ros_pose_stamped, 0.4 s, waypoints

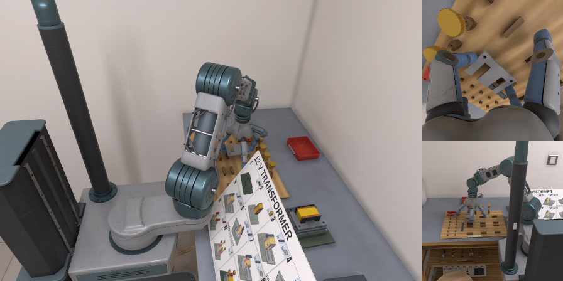R 444 358 52, 0 11 -99, -100 -2 0, 92, tips 0 -55 157, 107 0 151, 0 55 157, -107 0 151. Base. Camera 186 -508 764, 13 79 -60, 99 -15 2
pose: {position: {x: 0.4436, y: 0.3578, z: 0.0522}, orientation: {x: -0.712, y: 0.701, z: 0.038, w: 0.039}}
gripper: {position: 0.0916}
thumb: {thumb_x: 0.0000, thumb_y: -0.0554, thumb_z: 0.1572}
index: {index_x: 0.1069, index_y: 0.0000, index_z: 0.1511}
middle: {middle_x: 0.0000, middle_y: 0.0552, middle_z: 0.1573}
ring: {ring_x: -0.1069, ring_y: 0.0000, ring_z: 0.1511}
base: {forward: 0.0000, left: 0.0000, turn_left: 0.000}

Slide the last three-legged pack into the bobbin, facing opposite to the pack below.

pose: {position: {x: 0.4596, y: 0.3232, z: 0.1228}, orientation: {x: -0.575, y: 0.818, z: 0.033, w: 0.024}}
gripper: {position: 0.0768}
thumb: {thumb_x: 0.0000, thumb_y: -0.0493, thumb_z: 0.1566}
index: {index_x: 0.0997, index_y: 0.0000, index_z: 0.1542}
middle: {middle_x: 0.0000, middle_y: 0.0452, middle_z: 0.1563}
ring: {ring_x: -0.1029, ring_y: 0.0000, ring_z: 0.1531}
base: {forward: 0.0001, left: 0.0000, turn_left: 0.000}
